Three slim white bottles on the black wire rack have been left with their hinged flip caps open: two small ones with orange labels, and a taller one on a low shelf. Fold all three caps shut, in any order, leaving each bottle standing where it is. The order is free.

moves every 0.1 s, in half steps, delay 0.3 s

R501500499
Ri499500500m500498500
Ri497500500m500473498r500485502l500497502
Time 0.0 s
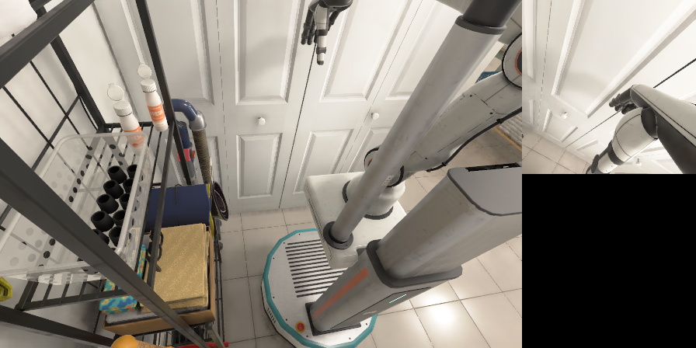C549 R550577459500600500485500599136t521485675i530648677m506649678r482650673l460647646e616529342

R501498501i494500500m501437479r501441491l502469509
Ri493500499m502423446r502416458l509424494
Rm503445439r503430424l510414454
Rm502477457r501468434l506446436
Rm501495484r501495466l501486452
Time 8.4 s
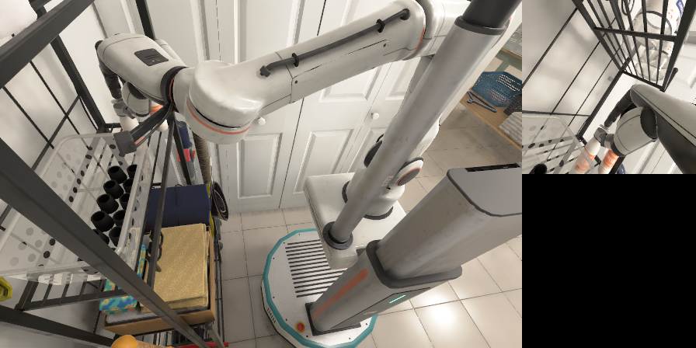C549 R435567353448575540446434553005t522546677i522583678m509562605r486557593l470556584e584527355

hold
hold
hold
hold
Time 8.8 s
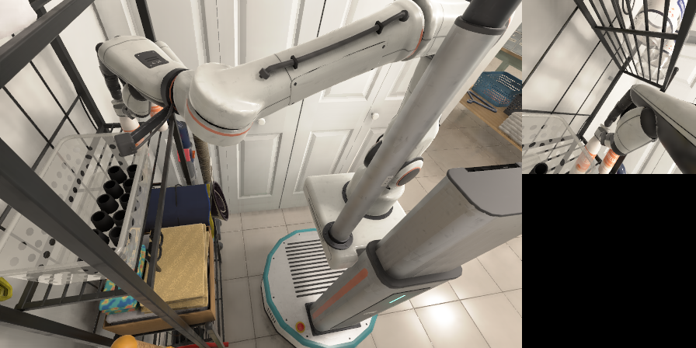C549 R435568353448575540446434553004t522548677i522584678m509562606r486557594l470555585e584527355

R504500502
R504502502
R503504503
R501504501
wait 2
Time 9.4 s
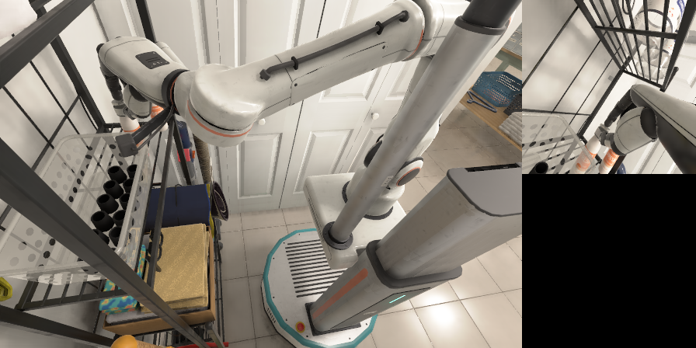C549 R435568353448575540446434553004t522548677i522584678m509562606r486557594l470555585e584527355

hold
R505496506500502500500t499496500i499505500
R508494512503504497500t500490500i499510500
R509492519503508494500t500485500i499515500
R510490526505514493500t500483500i499517500
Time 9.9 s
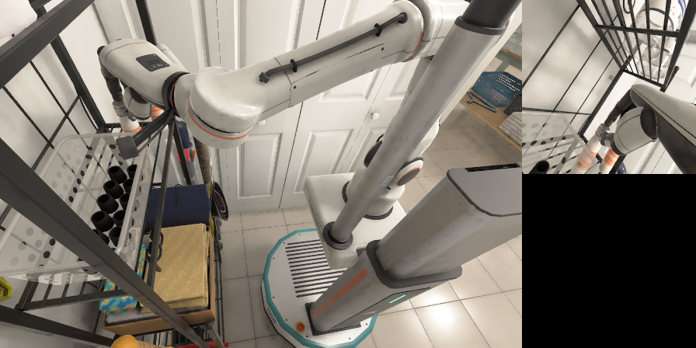C549 R435569353448575540446434553004t522548677i522584678m509562606r486557594l470555585e584527355

R507488534506516492500t500483500i500518500
R501488543506516489500t500483500i500518500
R496492552508520488500t500487500i500513500
R493496558508522488500t500492500
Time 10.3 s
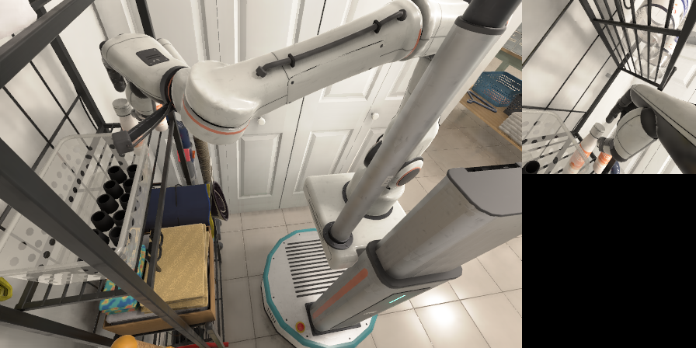C549 R437568358454576546448435555030t521531677i521602678m509562606r486557594l470555585e581528354

R489502562506522486500
R489506562506524486500
R495512551505528490500
R503516536504528496500
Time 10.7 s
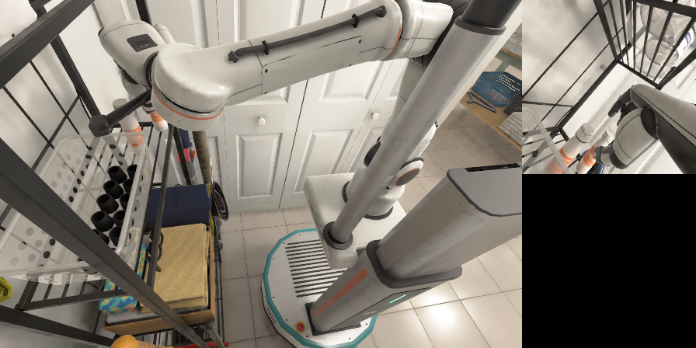C549 R436566370469577555450437560053t521516677i521617678m509562606r486557594l470555585e573531353

R506512521504524499500
R508506512503518500500
hold
hold
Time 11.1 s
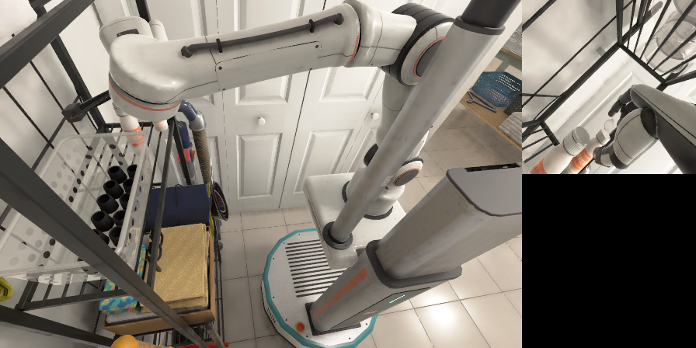C549 R436570380486578561458439568053t522515677i521618678m509562606r486557594l470555585e562535351

hold
hold
R504500499503498500500t500509500i500495500
R506502495506494500500t500514500i500489500
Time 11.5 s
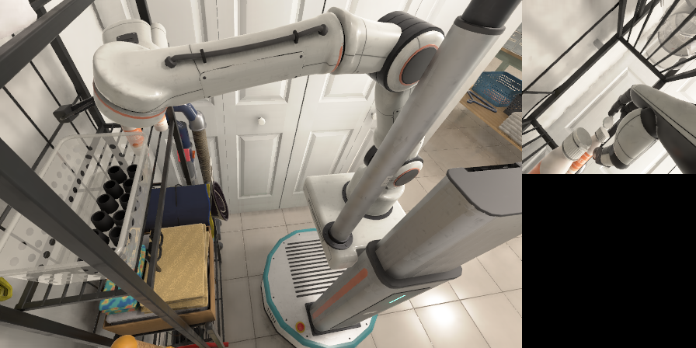C549 R437570381490577563462438569053t522515677i521618678m509562606r486557594l470555585e560536350

R507498493506496503500t500514500i500489500
R507492493506498503500t500511500i500488500
R506490492506500503500t500498500i500498500m500500499r500500499
R507492490506500503500t500499500i500498500m500500498r500500498l500500499
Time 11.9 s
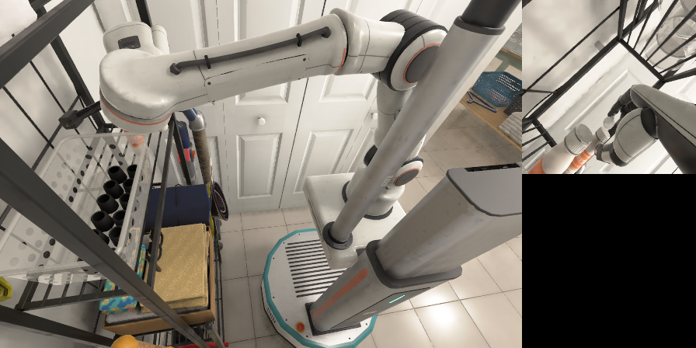C549 R438570380487575565461436566037t521527677i521609678m509562606r486557594l470555585e562536350

R509492492506500503500t500500499i500497500m500500498l500500498
R510492493506500503500t500506500i500493500m500500501r500500501l501500500
R507492493504500504500t500511500i500488500r500500501l500500501
R507496493504500504500t500511500i500486499
